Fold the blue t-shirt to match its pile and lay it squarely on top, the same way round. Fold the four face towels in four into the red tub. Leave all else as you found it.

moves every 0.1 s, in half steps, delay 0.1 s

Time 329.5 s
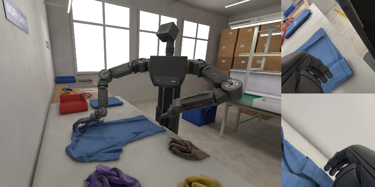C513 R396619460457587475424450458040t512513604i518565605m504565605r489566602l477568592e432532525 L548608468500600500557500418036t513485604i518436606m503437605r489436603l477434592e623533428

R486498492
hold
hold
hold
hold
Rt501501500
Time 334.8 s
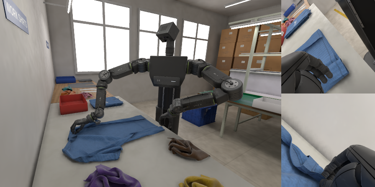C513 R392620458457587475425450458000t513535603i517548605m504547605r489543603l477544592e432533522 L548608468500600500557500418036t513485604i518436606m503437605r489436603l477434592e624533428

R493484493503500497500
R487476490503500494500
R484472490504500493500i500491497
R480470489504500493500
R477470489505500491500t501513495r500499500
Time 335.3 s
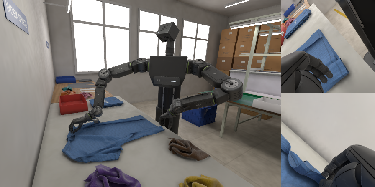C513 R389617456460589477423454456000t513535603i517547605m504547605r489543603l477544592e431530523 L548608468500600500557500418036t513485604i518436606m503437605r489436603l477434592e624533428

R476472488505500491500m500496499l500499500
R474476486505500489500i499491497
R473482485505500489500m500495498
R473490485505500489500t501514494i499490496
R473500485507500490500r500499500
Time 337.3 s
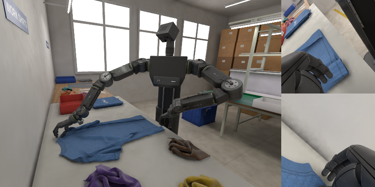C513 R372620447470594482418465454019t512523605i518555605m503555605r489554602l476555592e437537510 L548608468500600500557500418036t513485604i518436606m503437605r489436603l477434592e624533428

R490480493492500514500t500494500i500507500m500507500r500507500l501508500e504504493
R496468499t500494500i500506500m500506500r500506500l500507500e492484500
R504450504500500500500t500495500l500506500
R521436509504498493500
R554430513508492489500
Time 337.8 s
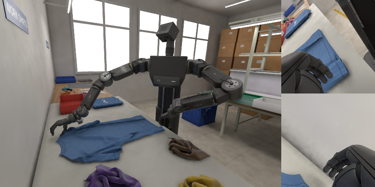C513 R371614446465592480420460455034t512517604i518563605m503563605r489563602l477565592e434532513 L548608468500600500557500418036t513485604i518436606m503437605r489436603l477434592e624533428

R587430511511486486500t500499500
R609432508511480486500
R618436505512478484500
R617442499511476483500e487448554
R614448496511476483500e491458538
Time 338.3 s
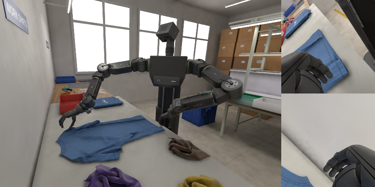C513 R390601447476596484423471443034t512516604i518563605m503563605r489563602l477565592e429518527 L548608468500600500557500418036t513485604i518436606m503437605r489436603l477434592e624533428

R609460491511476483500e495468523
R603472488512474484500e497478511
R597484482512472487500e499484499
R594490480511468491500e500492492
R593496475510464493500
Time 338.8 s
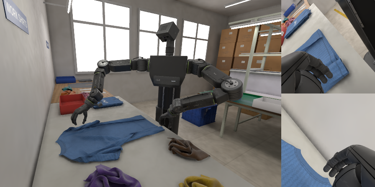C513 R413595444489599489434484426035t512516604i518563605m503563605r489563602l477565592e428513529 L548608468500600500557500418036t513485604i518436606m503437605r489436603l477434592e623533428

R591498474508464494500
R589498471508464494500
R586496468508464494500
R584496467510464496500
R581498464510464496500
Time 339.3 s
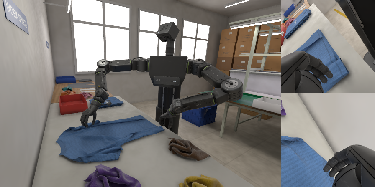C513 R431595438495600493455492411035t512516604i518563605m503563605r489563602l477565592e428513525 L548608468500600500557500418036t513485604i518436606m503437605r489436603l477434592e623533428

R580498460510464496500
R577498457508464494500
R573498453508464494500
R567498453508466494500e513498446
R547498465506476497500
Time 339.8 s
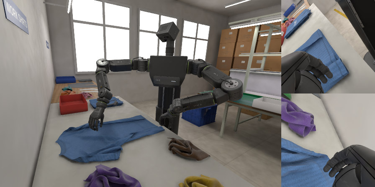C513 R445595429499600499478499402035t512516604i518563605m503563605r489563602l477565592e430511514 L548608468500600500557500418036t513485604i518436606m503437605r489436603l477434592e623533428

hold
hold
hold
hold
R514504491500496500500 L503502514502488504500
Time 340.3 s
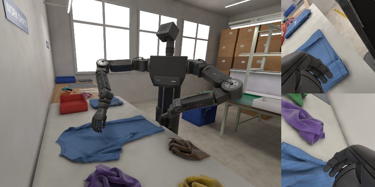C513 R447595427500600500482500402035t512516604i518563605m503563605r489563602l477565592e431512511 L548608468500600500557500418036t513485604i518436606m503437605r489436603l477434592e624533428

R524508481500490500500 L503502525504474507500i500501500r500501500l500501500
R533512471500486500500 L505502538504464510500
R535512470500486500500 L505502541506460511500
R536514471500486500500 L504502540505460513500
R535514472500486500500 L502502538506460514500t500499500
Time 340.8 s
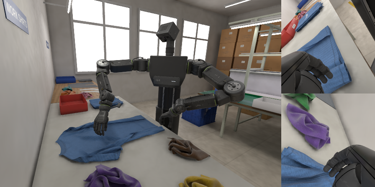C513 R453598422500600500490500400035t512516604i518563605m503563605r489563602l477565592e433513505 L548608474493600502575507434035t513485604i518437606m503437605r490437603l477435592e631538432

R531516474500486500500 L501504537506460514500
R531516474500486500500 L502506535506460511500
R529516475500488500500 L501506534506458511500
R528514477500488500500 L501506531505458513500i500501500m500501500r500501500
R526514478499486499500 L501508528505458513500
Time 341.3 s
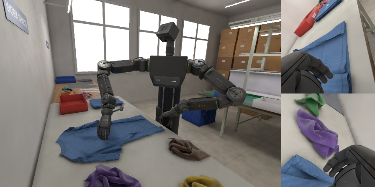C513 R459601416500600500500500400035t512516604i518563605m503563605r489563602l477565592e437515498 L548609481484599503590516459034t513484604i518438606m503437605r490437603l477435592e642548444

R524514478497486500500 L501508525505460513500
R524516478499486501500 L500510523505460513500
R522516480499486501500 L500510520505460513500l500501500
R521516481500488500500 L502510518505460513500
R519516483500486500500e518512476 L500510517505460513500
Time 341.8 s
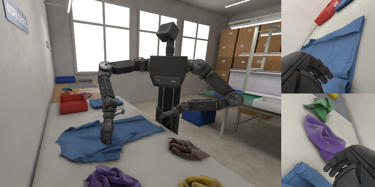C513 R463605412500600500510500400035t512516604i518563605m503563605r489563602l477565592e440516492 L547611485475597501596525486033t513484604i518438606m503438605r490437603l477436592e650557461

R517516486500486500500e518514476 L500510514505458513500
R517516486500486500500e517514480 L499512513503458511500
R514516486500488500500e518512478 L500512511500460511500
R514516486e517514483 L499514510497462511500
R512516487500492500500e517516483 L499516507497462511500
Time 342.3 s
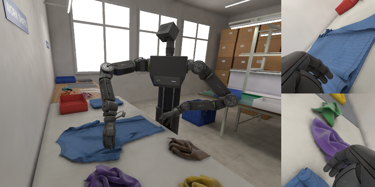C513 R466609408500600500518500402035t512516604i518563605m503563605r489563602l477565592e444519487 L547614487467594495593533514033t513484604i518438606m503438605r490437603l477436592e655563481

R514516488500492500500e514518488 L497518506497460511500
R510516490499492501500 L496520504496460510500
R511518491499492501500 L493520504496460510500
R508516491497492500500e514518488 L493522504496462510500e473510632
R507516493500494500500e511518491 L494522503495464509500e466504628
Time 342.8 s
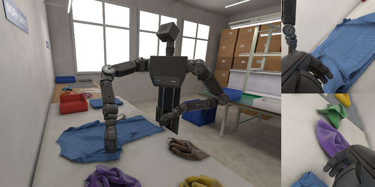C513 R468612406500600500524500403035t512516604i518563605m503563605r489563602l477565592e446522485 L546618487463592484583540538033t513484604i518438606m503438605r490437603l477436592e654566506

R504510496500496500500 L497516503496474507500
R503506497500498500500
L500504500499494501500
R501500501 L500500500
hold
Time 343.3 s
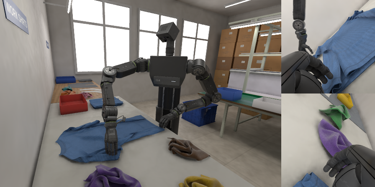C513 R469614405500600500525500403035t512516604i518563605m503563605r489563602l477565592e447524484 L545619487463591479579542545033t513484604i518438606m503438605r490437603l477436592e650566518

hold
R503510500 L493500499
R504520498 L484500496
R507528498e511532500 L479500493
R504528498e511534500 L480498492
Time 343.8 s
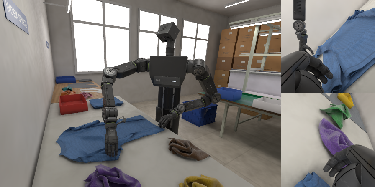C513 R469616405500600500525500403035t512516604i518563605m503563605r489563602l477565592e449526484 L543619486463591479579542545033t513484604i518438606m503438605r490437603l477436592e648567518

R503526500e510530501 L483500492
R501522501 L483500492
R501518501 L484500493
R501516501 L486498495
R501512501 L489498495
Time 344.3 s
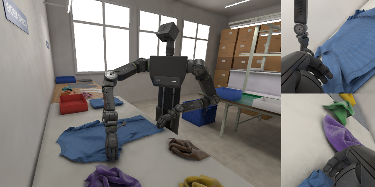C513 R469621405500600500525500403035t512516604i518563605m503563605r489563602l477565592e450531484 L540620484463591479579542545033t513484604i518438606m503438605r490437603l477436592e646570515

R501510501t500502500i500498500m500498500r500498500l500498500 L491498495t500497500i500503500m500503500r500503500l500503500
R500504503t501507499i500497499r500494500l500494500 Lt500496500m500501500r500507500l500507500
R502502504t501514497i500493499m500497499 L501500501t500491499i500506499m500502500
Rt502518496i499491499m500495499r500495500l500495500 Lt500496500i500503500m500504500r500503500l500502500
R500500506t501515496i499492499r500497500 L506502506t500496499i500504499m500502499r500504499l500504500
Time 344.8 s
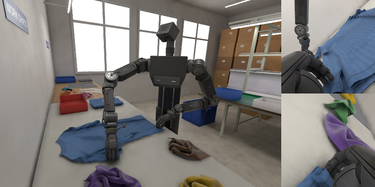C513 R469623405500600500525500403014t514530602i517555604m503558604r489557602l477559592e451532484 L539619484463591479579542545023t513477604i518443605m503441605r490444603l477442592e645571514

Ri500494499m500495500r500497500l500497500 L507502504t501491498i500506499m500504499r500504500l500504500
R500498506t500506499i500495499m500496500r500496500l500496500 L509502505t501484495i500510497m500505498r500505500l500505500
Ri500495499m500496499r500496500l500496500 L509502505
R502498504t500505499i500495499m501496499r500496500l500496500 L509504505t501490497i500506499m500504500r500503500l500503500
R502498504t500505499i500495499m501496500r500496500l500496500 L507504504i500504500m500503500
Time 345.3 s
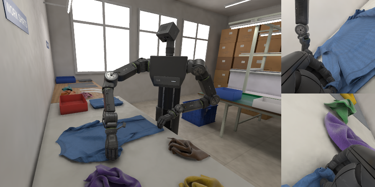C513 R469623406500600500525500403003t514536601i517551604m503553604r489552602l477553592e450532484 L540620485463591479579542545002t514464600i518452604m503447604r490449602l477448592e646570515

R500498506t500506498i500495499m500497500 L507504504t500496499r500502500l500502500
R500498506i500494499m500497500l500498500 Lt500495498i499506498m500503499r500503500l500503500
Rt500507497i500493498m500496499r500498500l500498500 L504500504t500494498m500503500r500503500l500503500
Rr500498500l500498500 Li500506498r500503500l500503500
Rt500508497i500493498r500497500l500498500 Lt501493498i500507498m500502500
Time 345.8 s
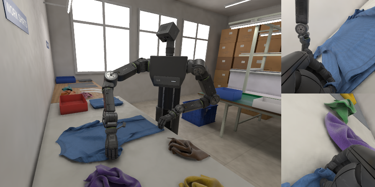C513 R469623406500600500525500403002t514536601i518550605m504551604r489549602l477550592e450532484 L541620485463591479579542545000t514463601i517452604m503451604r490453603l477451592e646569516

Rm500497499 Lm500502500r500502500
R502498504 L501500501i499508498l500502500
Ri499492497m500496499l500499500 Lt501492497m500502499r500502500
Rt500509497 Li500509497m500503499l500502500
Lt501491497i500509497r500502500
Rr500499500
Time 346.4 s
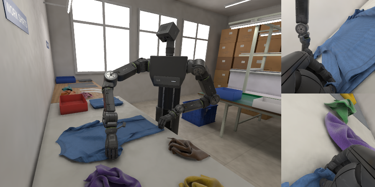C513 R469623406500600500525500403002t514536602i517550605m503550605r489547602l476548592e450532485 L541621485463591479579542545000t514463602i518453605m503453603r490456603l476454592e646569516

Ri500491497l500499500 Ll500501500
Rt500510496m500496498 Lt501490496i499509497m501502500r500501500l500502500
hold
Rr500499500 Lm500503500r500501500
Lt501490496i499510496m500503499r500501500
Lt501489496
Lr500501500l500501500
Li499511496
Lt501489495m500503499
R500496503 Lr500501499
R494482500 L501496501
R489464497 L501494501l501501500
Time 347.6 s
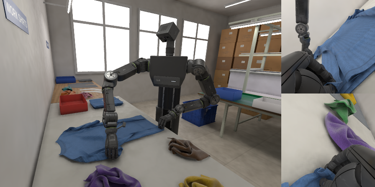C513 R469622406500600500525500403002t514536602i518550605m503550605r489546603l476547592e449531485 L541621485463591479579542545000t513463603i517454606m503455604r490459602l476457592e646569516

R486448495 L500490503
R483444495 L500488503
R480442495 L500486503
R479444496 L501488501
R476442496 L501488501
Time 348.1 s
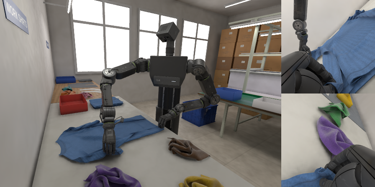C513 R465613405500600500525500403001t514536602i518550605m503550605r489545603l476547592e445525487 L541619485463591479579542545000t513463603i517454606m503455604r490459602l477458592e647569516

R477444498 L501488501
R474444498e485470510 L500486503
R474444498 L502486504
R470442499497500500500 L500486506
R465438505493502499500 L500484506
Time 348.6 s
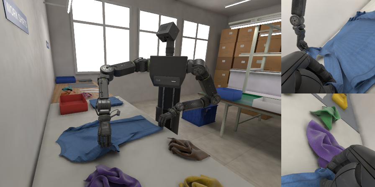C513 R460601404500600500525500403002t514536602i518550605m503550605r489545603l476547592e442520490 L541616485463591479579542545000t513463603i517454606m503455604r490459602l477458592e648568515

R459434511491502497500 L499482507
R452432518491504497500 L496480510
R447434524491504497500 L495480511
R443434528490504499500 L495480511
R441440532490504499500 L493482513
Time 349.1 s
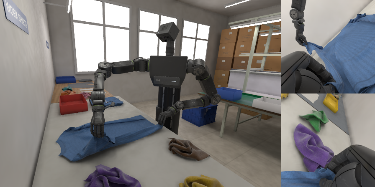C513 R450588406501600494523494403001t514536602i518550605m503550605r489545603l476547592e436515500 L540612487463591479579542545000t513463603i517454606m503455604r490459602l477458592e648568516

R443446537490504499500 L493484513
R444458541491504497500e477488556 L493488516
R447470544490504496500 L493490516e494504503
R449484545489504497500 L493494516e493504504
R452498548489506497500 L493498516
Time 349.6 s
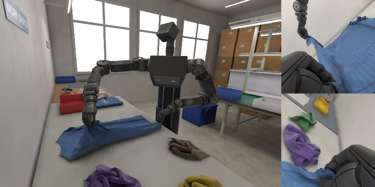C513 R439580414503599487520487403001t514536602i518550605m503550605r489545603l476547592e431513512 L538610489463591479579542545000t513463603i517454606m503455604r490459602l477458592e647569517

R453508552487506499500 L492500517
R455518556489508497500 L490502519
R455526559487508499500 L489504520
R455532562489508500500 L488504521
R455536562489508500500 L488504521
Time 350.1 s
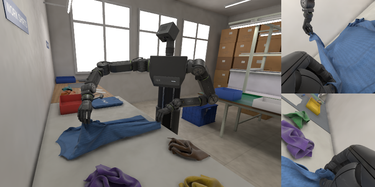C513 R429582424503598478515478404001t514536602i518550605m503550605r489545603l476547592e428517525 L536610493463591479579542545000t513463602i517454606m503455604r490459602l477458592e644569520

R457538562489506497500 L489506520
R459538560489506497500 L489506520
R462538557487506499500 L492506520
R464538555489506500500 L493506519
R467540552492506500500 L492508517
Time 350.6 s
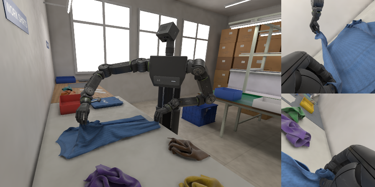C513 R420590436504595470510470405001t514537602i518550605m503550605r489545603l476547592e429523536 L533611497463591479579542545000t513463602i517454606m503455604r490459602l477458592e642569524

R468542547492506500500 L492510514
R470544546492504500500 L492512514
R473548543492504500500e516546529 L493512513
R474550544493504502500e519550529 L495512514
R475552543493506502500e522556526 L495514514
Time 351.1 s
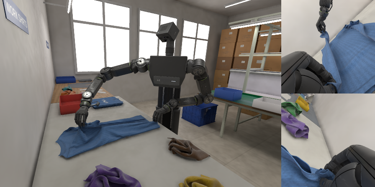C513 R413600446503593464507464407001t514537602i518550605m503550605r489545603l476547592e432531542 L531614500463591479579542545000t513463602i517454606m503455604r490459602l477458592e639570527

R475554543493504502500e525558524 L495516514
R475556540493506499500e529562519 L493518513
R477558539493504499500e533568512 L495518511
R481560537493506499500e536568509 L495520511
R482558536493504502500e537564505 L495518509
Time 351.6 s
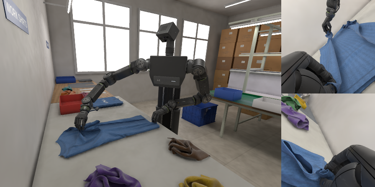C513 R408612454502591459504459409001t514537602i518550605m503550605r489545603l476547592e437543546 L529617502463591479579542545000t513462602i517454606m503455604r490459602l477458592e637570530

R489544526496504502500e527546501 L497514506
Re516526498
hold
hold
hold
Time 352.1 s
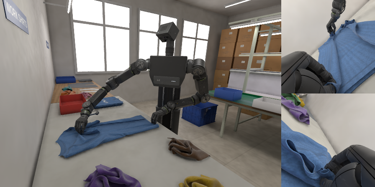C513 R406618457501591458502458409001t514537602i518550605m503550605r489545603l476547592e441549546 L529619503463591479579542545000t513462602i517454606m503455604r490459602l477458592e635570531

hold
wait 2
R501498501508500500500t500508497i499491497m500496499 L500498500t501490496i500510496r500500501l500499500
R500500503516500501500t499500500i499496499m500499500r500504500l500503500e489484497 L499498499t500497499i500505498m501500500r500496501l499496500
R500500506521500501500t499492502i499501500m500503500r500508500l500506500 L497498497t499509502i500495500m500493501r500490500l499489501
R500500508524500501500t498490502i500503500m500503500e484476496 L497498497t499508502i499497500m500496501r500493500l501495500
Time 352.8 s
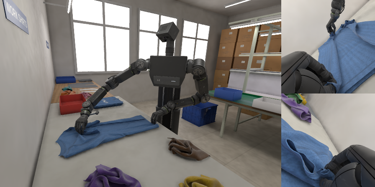C513 R406618458501593464502464407003t514534603i518550605m503550605r489548603l476549592e439547546 L528619503463591479579542545000t513464603i518453606m504453605r489456602l476454592e635570530

R502500513527500501500t499485502i500508501m500508501r500508500l500507500 Lt500515502i499491500m500491501r500492500l500490500
R502500518527500501500t499493501i500503500m500503500r500503500 L503498500t500506501i500497500m500498500r500496500l500496499
R502500524527500501500t500492500i500506500m500506500r500507500l500508500 L511500505t500508500i500494500m500494500r500492500l500493500
R502498530524500501500t500499500i500501500m500501500r500502500l501504500 L520500511t500501500i500499500m500499500r500497500l500497500
R501496531524500501500t500494500i500507500m500506500r500507500l501507500 L527498515t500504500i500496500m500495500r500494500l500494500
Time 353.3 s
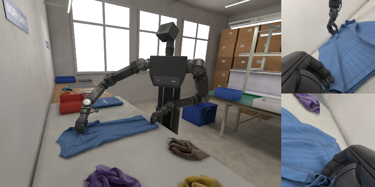C513 R406619462501598481503481402024t513521604i518557605m503557605r489558603l476559592e435540545 L529619503463591479579542545019t513477605i517445606m504445605r489445602l477444592e636569531

R501498534526500502500t500498500i500502500m500502500r500502500l500502500 L530498518t500501500i500499500m500499500r500498500l500497500
R501498534527500501500t500493500i500507500m500507500r500507500l500507500 L531496516t500503500i500496500m500496500r500496500l500496500
R499496533525500499500t500498500i500501500m500502500r500501500l500502500 L527492515t500501500i500499500m500499500r500499500l500499500
R499486530518500501500t500495500i500505500m500505500r500505499l500505500 L523482511t500504500i500496500m500496500r500496500l500496500
R502474527 L514472508
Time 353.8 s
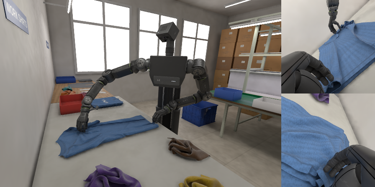C513 R406618469500600498502498400034t512516604i518562605m503563605r489563602l477565592e432532545 L534618506463591479579542545025t512479605i517442606m503442605r489442602l477440592e640565534

R502458521t500497500 L509458505
R502444516 L503448503
R502432507 L499442499
R503428503 L494442494e505504486
R503446500 L494458494
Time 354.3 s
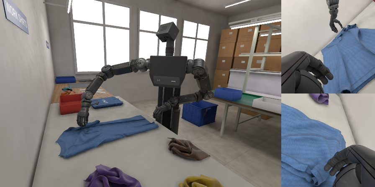C513 R406607472499600500503500400040t512513604i518565605m503565605r489566602l477567592e431522550 L535608507463591479579542545030t512482605i517440606m503439605r489439602l477437592e643564533

R503468500
hold
hold
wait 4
L503500497
R501498499
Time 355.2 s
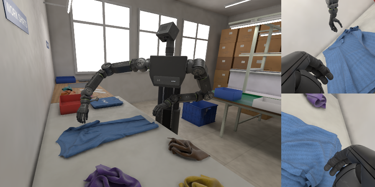C513 R406604472500600500503500400040t512513604i518565605m503565605r489566602l477567592e430519551 L534605506463591479579542545030t512482605i517440606m503439605r489439602l477437592e643564532

hold
hold
hold
R502504521493504499500r500499500
R502508544486510500500
R500510558483514500500
